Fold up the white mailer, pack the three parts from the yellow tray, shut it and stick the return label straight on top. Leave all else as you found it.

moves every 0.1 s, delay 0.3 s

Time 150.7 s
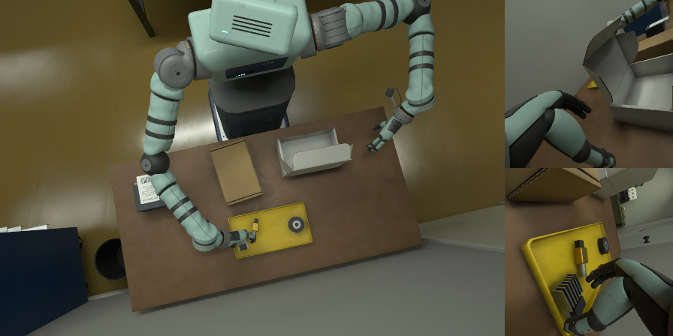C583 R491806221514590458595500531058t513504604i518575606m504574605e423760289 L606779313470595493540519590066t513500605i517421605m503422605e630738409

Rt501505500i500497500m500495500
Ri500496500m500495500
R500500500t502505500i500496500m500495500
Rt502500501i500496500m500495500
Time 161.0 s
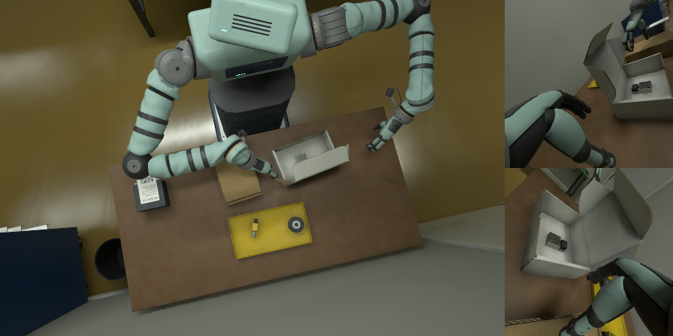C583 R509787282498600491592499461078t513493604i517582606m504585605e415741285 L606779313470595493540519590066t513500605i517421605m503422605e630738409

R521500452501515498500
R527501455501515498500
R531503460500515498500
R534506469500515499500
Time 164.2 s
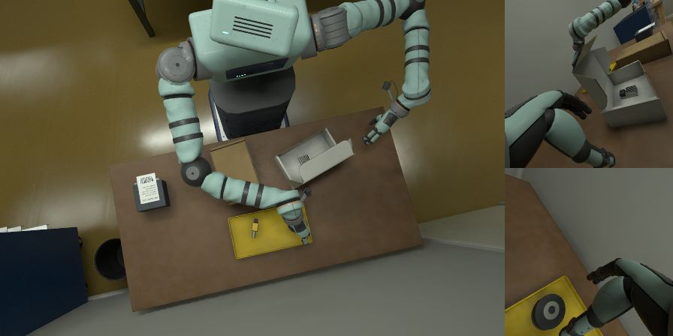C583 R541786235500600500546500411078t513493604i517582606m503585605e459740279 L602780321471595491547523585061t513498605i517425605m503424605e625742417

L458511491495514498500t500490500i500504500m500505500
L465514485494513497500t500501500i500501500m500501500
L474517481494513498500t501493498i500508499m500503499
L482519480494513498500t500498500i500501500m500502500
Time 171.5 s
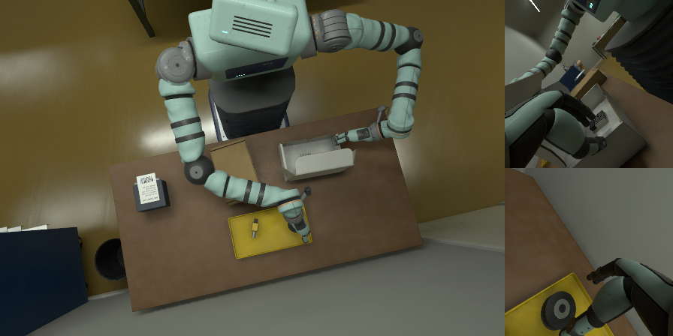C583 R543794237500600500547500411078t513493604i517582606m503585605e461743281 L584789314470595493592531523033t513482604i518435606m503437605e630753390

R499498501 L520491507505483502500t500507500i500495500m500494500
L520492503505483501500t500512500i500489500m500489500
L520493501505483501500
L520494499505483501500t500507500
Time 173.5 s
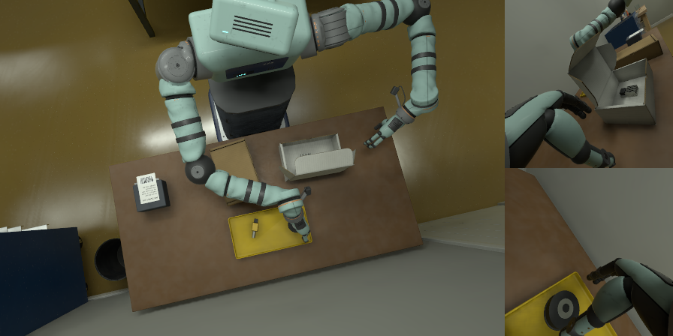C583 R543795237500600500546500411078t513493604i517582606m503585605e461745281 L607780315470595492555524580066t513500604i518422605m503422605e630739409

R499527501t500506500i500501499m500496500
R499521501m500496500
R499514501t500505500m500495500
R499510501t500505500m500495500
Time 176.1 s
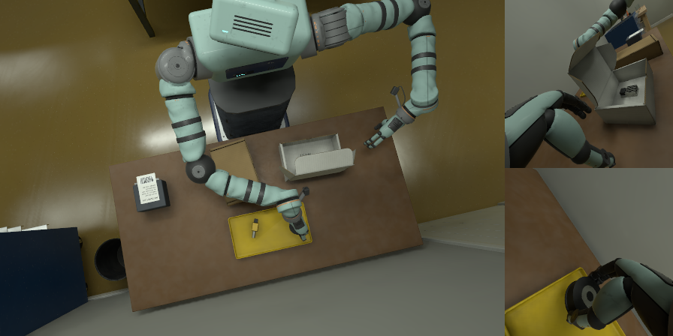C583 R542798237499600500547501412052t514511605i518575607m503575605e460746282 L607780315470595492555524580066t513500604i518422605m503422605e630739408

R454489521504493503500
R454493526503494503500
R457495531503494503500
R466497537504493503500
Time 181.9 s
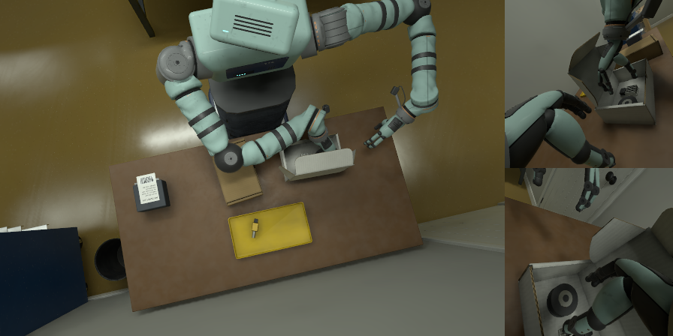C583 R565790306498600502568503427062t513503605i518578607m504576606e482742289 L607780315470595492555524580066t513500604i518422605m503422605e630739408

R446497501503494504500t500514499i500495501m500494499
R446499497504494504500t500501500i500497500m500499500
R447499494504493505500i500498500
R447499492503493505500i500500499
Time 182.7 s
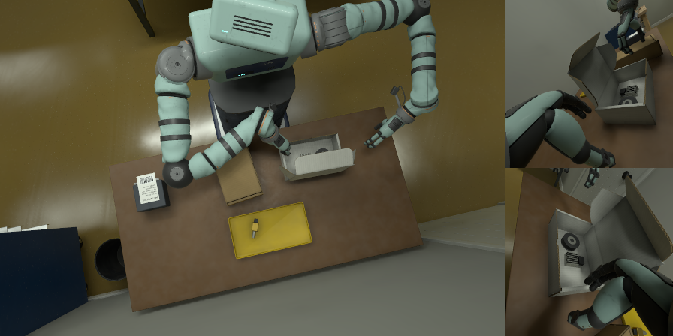C583 R520784307487599509580516442046t513511605i518571606m504568606e443736278 L607780315470595492555524580066t513500604i518422605m503422605e630739408

R476500463500493499500
R485499454499493497500e467502515
R492499450498493496500
R498499449498494497500
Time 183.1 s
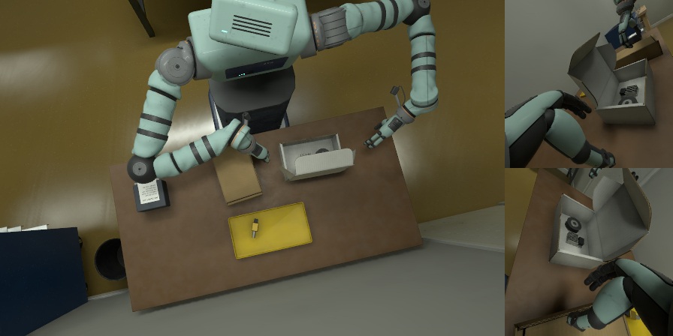C583 R503784299485598509586518452046t513510605i518569606m504569606e419735282 L607780315470595492555524580066t513500604i518422605m503422605e630739408

R502499448498494497500
R504499448498493497500
R505499449498493497500
R506499450498493496500
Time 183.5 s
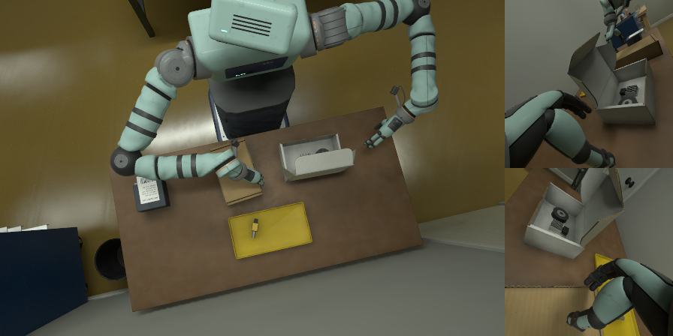C583 R499784277488599507591513461046t513510605i518569606m504569606e409736286 L607780315470595492555524580066t513500604i518422605m503422605e630739408

R505503454498493496500
R504508460497493496500
R504515467497493496500
R504522473498493497500
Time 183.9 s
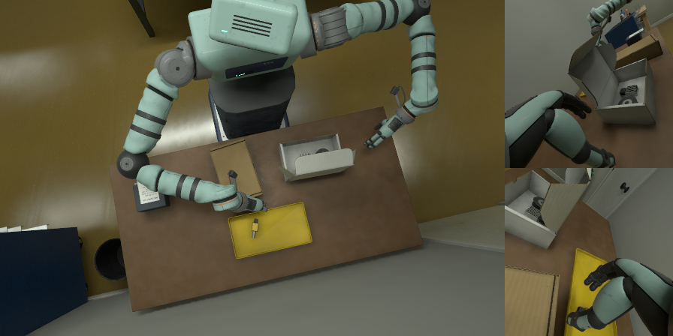C583 R502784254493600504595508471046t513510605i518569606m504569606e414738284 L607780315470595492555524580066t513500604i518422605m503422605e630739408

R503521481498494497500
R502513490498496498500
R500506497
hold
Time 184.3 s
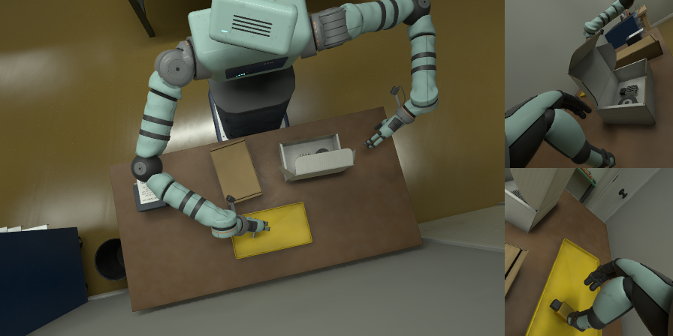C583 R504791238498600502598502481046t513510605i518569606m504569606e423744283 L607780315470595492555524580066t513500604i518422605m503422605e630739408

hold
hold
hold
R500513501
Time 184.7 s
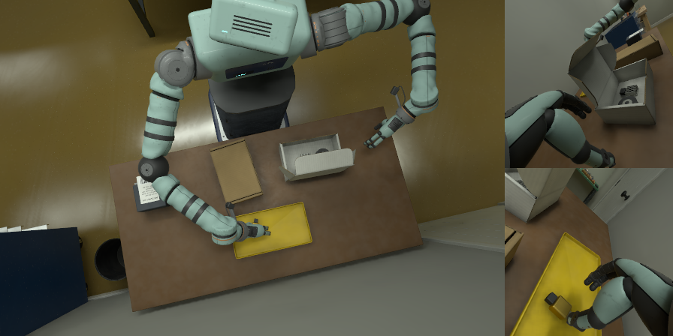C583 R504795235500600500599500484046t513510605i518569606m504569606e425747283 L607780315470595492555524580066t513500604i518422605m503422605e630739409

R500527501t500503500i500497500m500497500
R499527501t500505500i500495500m500495500
R499521501m500495500
R499515501t500505500i500495500m500494500
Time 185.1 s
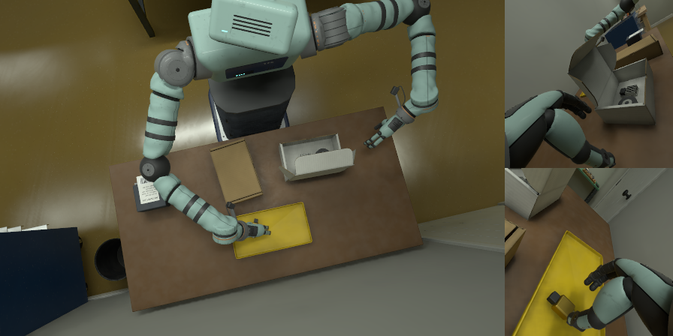C583 R504800235500600500599500484046t513510605i518569606m504569606e426748283 L607780315470595492555524580066t513500604i518422605m503422605e630739408

R499510501t500504500i500494500m500494500
R499505501t500504500i500494500m500494500
Rt500505500i500494500m500494500
R499499501t500505500i500494500m500494500
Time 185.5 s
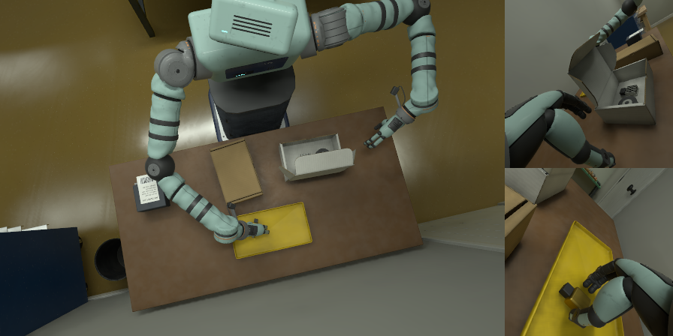C583 R504809235500600500599500484035t513515605i518563606m504562606e428754285 L607780315470595492555524580066t513500604i518422605m503422605e630739408

R499499501t500505500i500494500m500494500
Rt500506500i500494500m500494500
Rt500502499i500498499m500499499
Rt500511497i500494498m500497498
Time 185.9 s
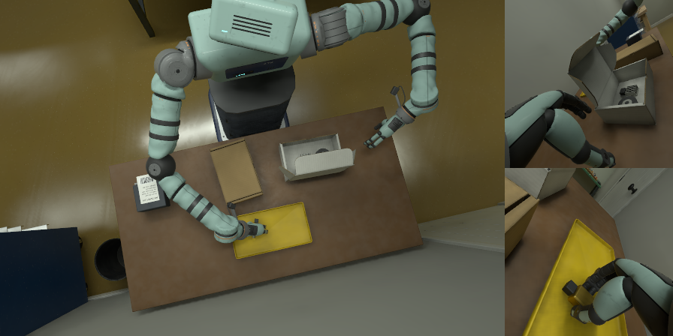C583 R504810235500600500599500484023t513520605i518556606m504555606e428755285 L607780315470595492555524580066t513500604i518422605m503422605e630739408

Rt501519494i500489496m500495497
Rt502524492i499486495m500492497
Rt502522493
Rt502522493i499485495
Rm500492497
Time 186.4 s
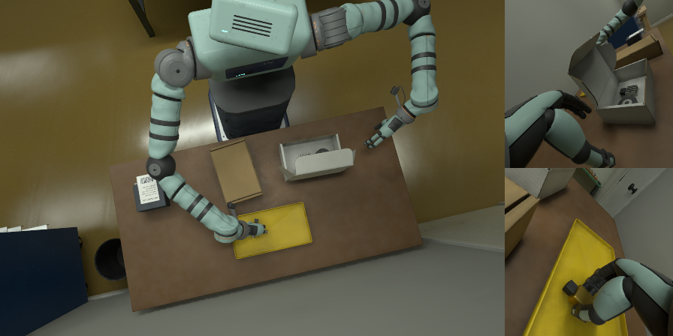C583 R504810235500600500599500484020t513521604i518554605m504554605e429755285 L607780315470595492555524580066t513500604i518422605m503422605e630739408

hold
R499495500
R499490501
R499479501
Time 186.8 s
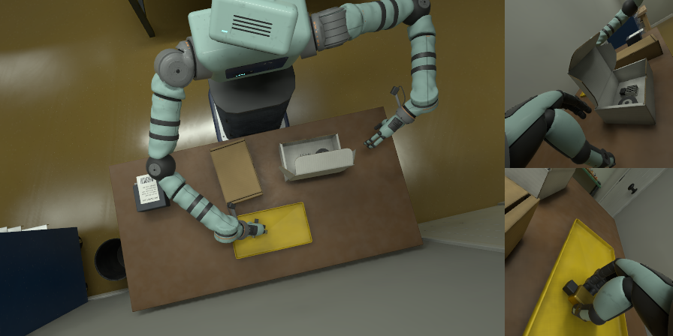C583 R504810235500600500599500484019t513522604i517553605m504553605e429755285 L607780315470595492555524580066t513500604i518422605m503422605e630739408

R499469501
R499460504500501501500
R498456509501502502500
R498459516501503502500
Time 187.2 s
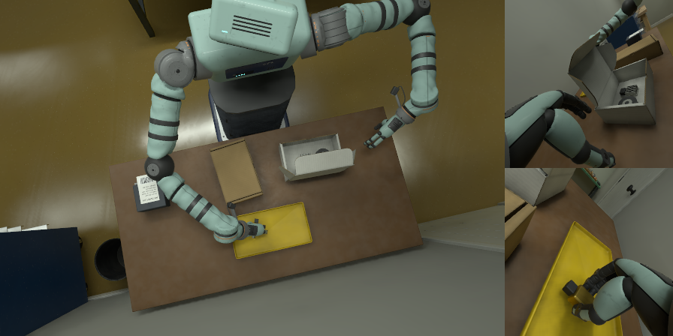C583 R504806235500600500599500484019t513521604i518553605m503553605e427753285 L607780315470595492555524580066t513500604i518422605m503422605e630739409

R497467522501504502500
R496479530501505502500
R495490538501505503500
R493497545502504503500
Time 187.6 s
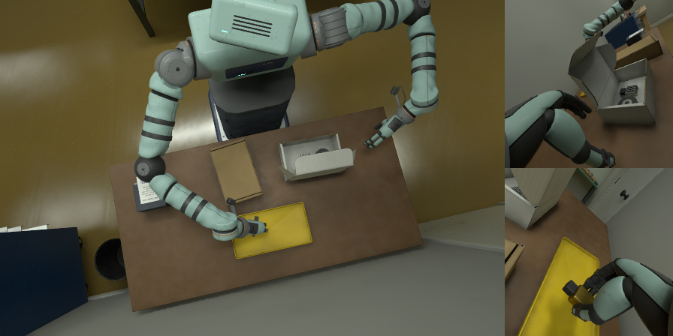C583 R504789238498600500598502481019t513521604i518553605m503553605e422743283 L607780315470595492555524580066t513500604i518422605m503422605e630739409

R493500549502504502500
R493500552502504502500
R494500553501504503500
R495500553501504503500
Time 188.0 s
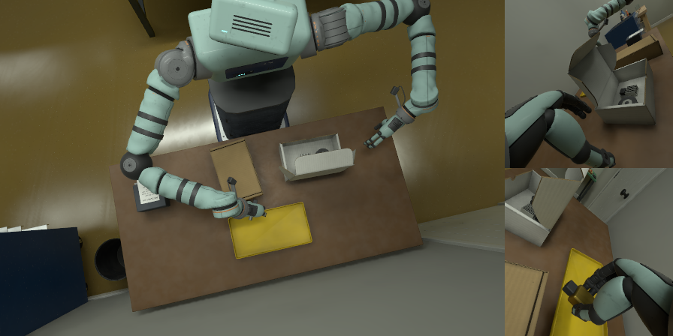C583 R502783254494600502596507474019t513521604i518553606m503553605e414738285 L607780315470595492555524580066t513500604i518422605m503422605e630739408

R496500552502504503500
R500500550502505503500
R506499549502505502500
R513499545502504502500
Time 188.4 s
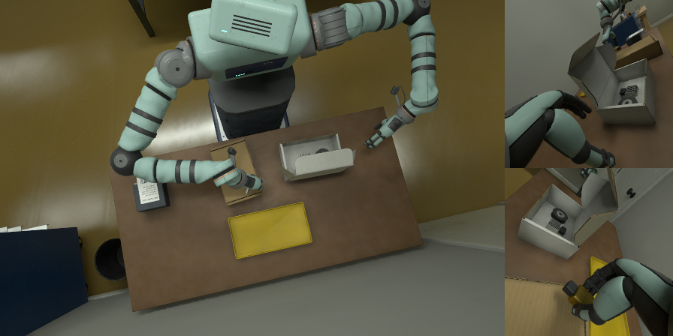C583 R500784277490599503594510468019t513521604i518553606m503553605e408736287 L607780315470595492555524580066t513500604i518422605m503422605e630739408

R520499538501504502500
R529499529500505501500
R537498521500505500500
R543498514499504498500
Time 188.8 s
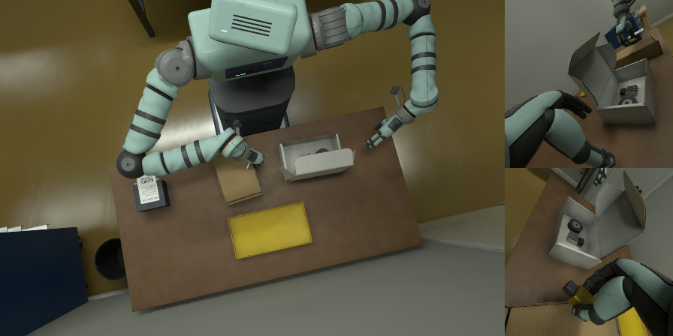C583 R502784298487599506591514462019t513521604i518553605m503553605e415737284 L607780315470595492555524580066t513500604i518422605m503422605e630739408

R547499510498504496500
R549500507498504495500
R549500502498505495500
R547503494498505495500
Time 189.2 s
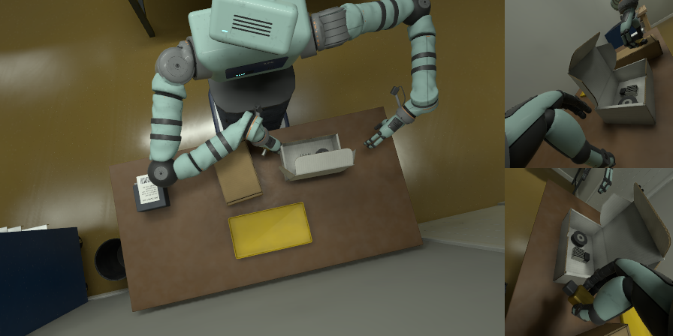C583 R518784307487599506588514455019t513521604i518553606m503553605e438739278 L607780315470595492555524580066t513500604i518422605m503422605e630739408

R543507485498505495500
R534513481498504495500
R525519482497504495500
R514525488498503496500
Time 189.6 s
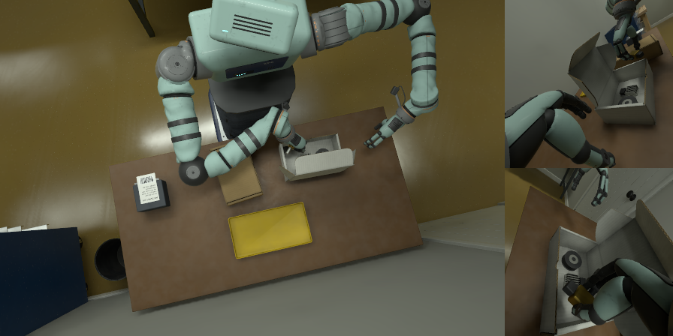C583 R541786308493600504585508449019t513521604i518553606m503553605e459742280 L607780315470595492555524580066t513500604i518422605m503422605e630738408

R505528495499502497500
R500524498
R499519499
R499512500
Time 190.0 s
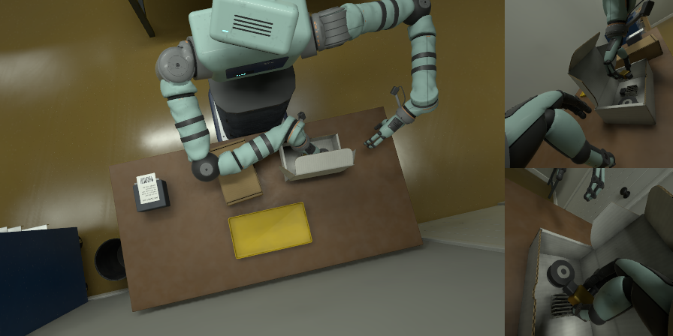C583 R553794301498600501583502444019t513521604i518553606m503553605e465749284 L607780315470595492555524580066t513500604i518422605m503422605e630738408

R498507501
R498503500
hold
hold
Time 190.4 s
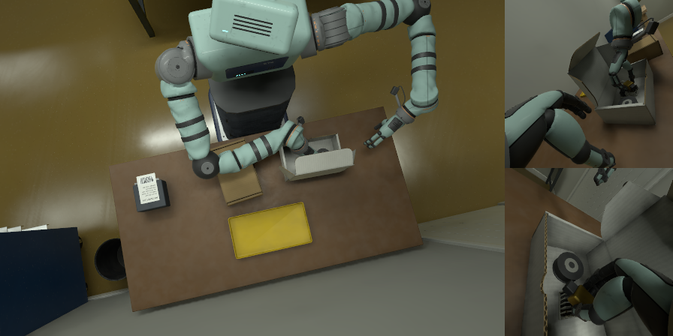C583 R554804300500600501582501443019t513521605i518553606m503553605e464755286 L607780315470595492555524580066t513500604i518422605m503422605e630738408

hold
R499499501
R499500501t501517495i500489496m500494498
Rt500506499i500496499m500498499
Rt500499500i500501500m500501500
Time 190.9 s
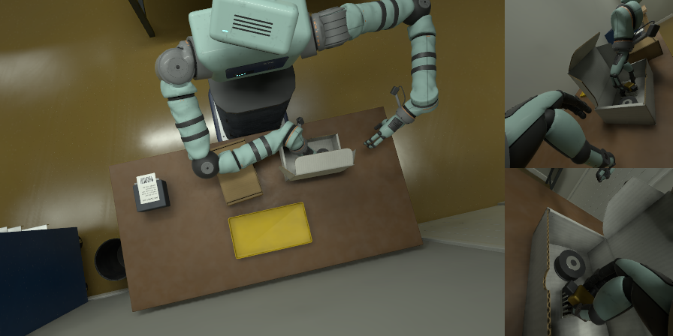C583 R553805300500600500582500443019t513521605i518553606m503553605e464756287 L607780315470595492555524580066t513500604i518422605m503422605e630739408

Rt500499500m500501500
Rt500499500i500502500m500502500
Rt500498500i500502500m500503500
Rt500495500i500507500m500507500
Rt500492500i500511500m500510500
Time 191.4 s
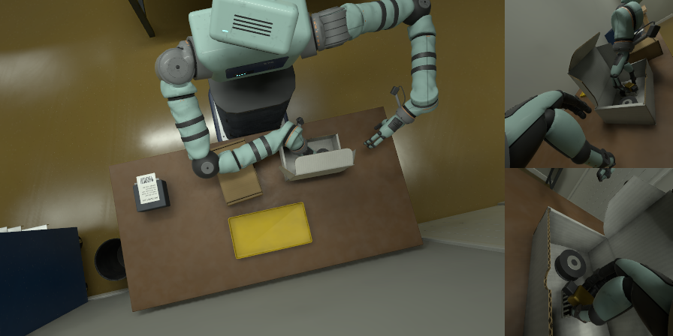C583 R553805300500600500582500443023t513519605i518554606m503555606e464756287 L607780315470595492555524580066t513500604i518422605m503422605e630739408

Rt500495500i500509500
hold
hold
hold
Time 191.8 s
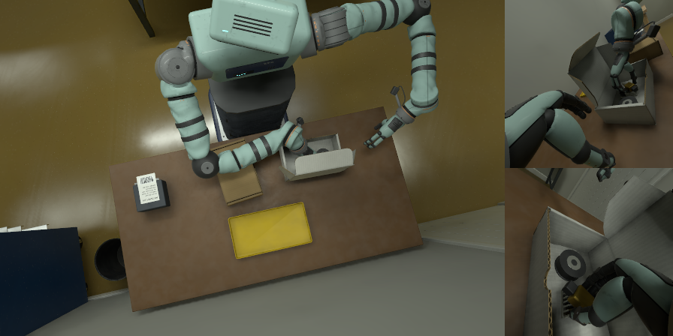C583 R553805300500600500582500443033t513515605i518561606m503561606e464756287 L607780315470595492555524580066t513500604i518422605m503422605e630739408

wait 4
R499497501
R499489501
R498480501
R496472504500497500500
R492467507500494501500
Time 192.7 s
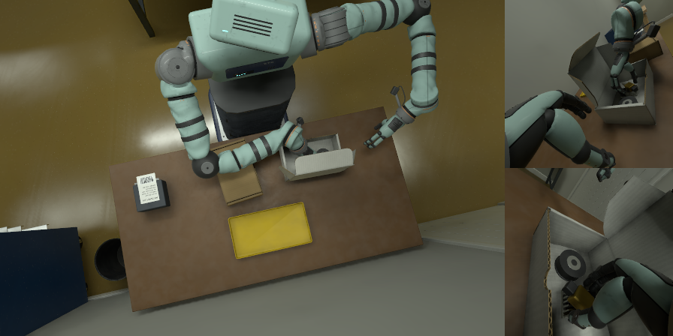C583 R553805300500600500582500443040t512513605i518566606m503566606e464756287 L607780315470595492555524580066t513500604i518422605m503422605e630739408

R481468511500490503500
R471471514501486503500
R461478513501484503500
R454485510501484504500t500499500i500502500m500502500
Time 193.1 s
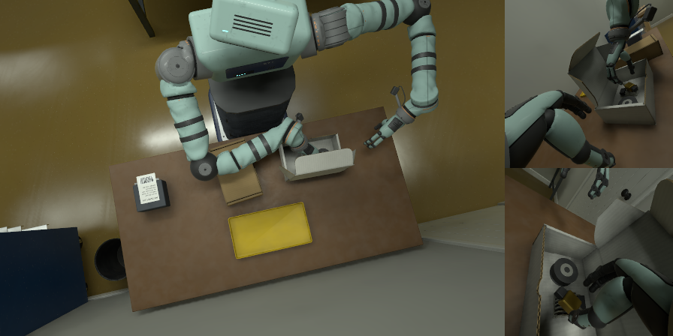C583 R552794302499600500585501447040t512513605i518566606m503566606e463750284 L607780315470595492555524580066t513500604i518422605m503422605e630739408

R450490504502484505500t500494500i500506500m500506500
R449493498502483505500t500499500i500501500m500501500
R448495494502483504500t500494500i500505500m500505500
R448496490502484504500t500493500i500507500m500507500
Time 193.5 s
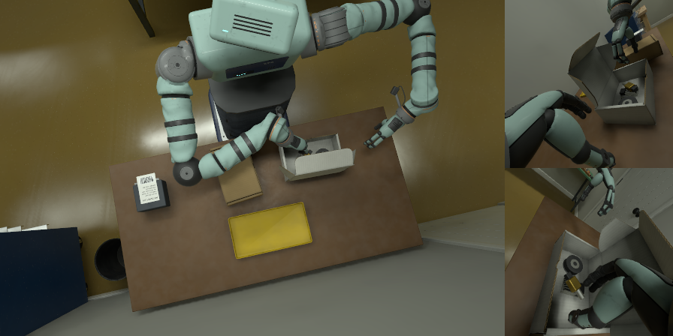C583 R536785307495600500594505467041t512513605i518566606m503566606e450742279 L607780315470595492555524580066t513500604i518422605m503422605e630739408

R449495486501488501500
R450495482501492497500
R451495477501497493500
R453495473500502490500t500497500i500503500m500503500
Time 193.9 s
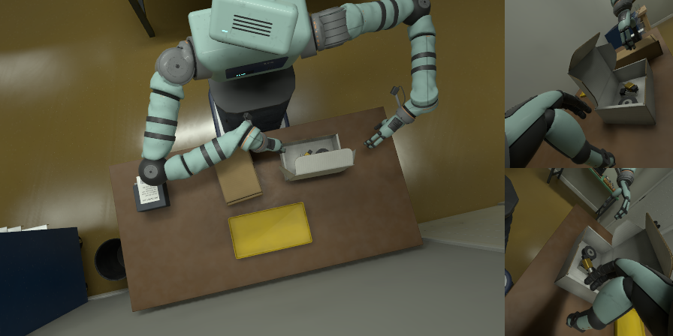C583 R513782304489599500599511491052t512507605i518572606m503572606e426737280 L607780315470595492555524580066t513500604i518422605m503422605e630739408

R456495469500503489500
R459495466501503489500
R461496465501504488500
R462496464500504488500
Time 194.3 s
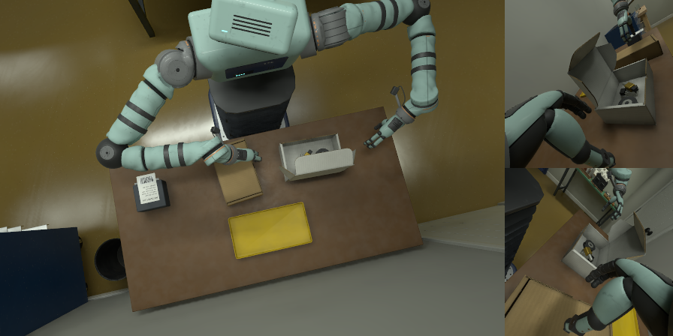C583 R492780294499600501600501497061t512502605i518577606m503577606e396732294 L607780315470595492555524580066t513500604i518422605m503422605e630739408

R464496464499504488500
R467497466500504487500
R475498472500503489500
R483498480499502492500
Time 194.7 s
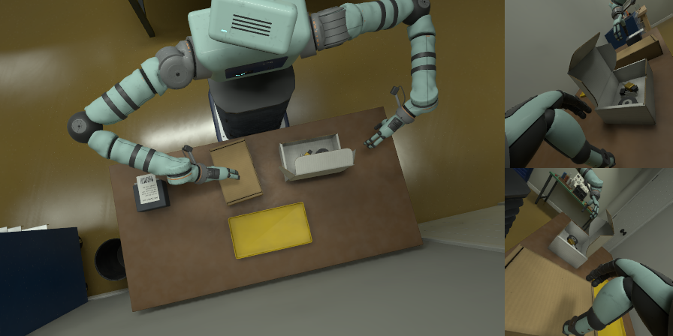C583 R476778279518598502598483491066t512500605i518579606m503579606e381725310 L607780315470595492555524580066t513500604i518422605m503422605e630739408

R492498490
L500499501
R500498501500500500500
hold
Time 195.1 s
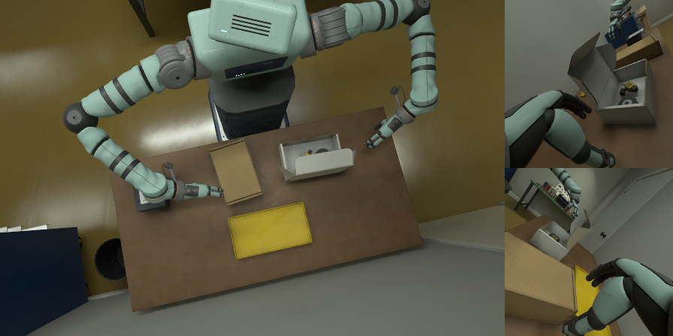C583 R465778266534594500593467486066t512500605i518579606m503579606e378728316 L607780315470595492555524580066t513500604i518422605m503422605e630739408

hold
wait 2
R500499502
R501500502
hold
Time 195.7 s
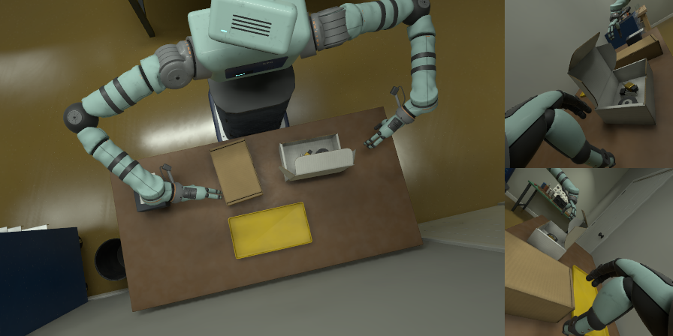C583 R464777265534594500593466486066t512500605i518579606m503579606e378728316 L607780315470595492555524580066t513500604i518422605m503422605e630739408

hold
hold
B498503500
B491511500
B482523500
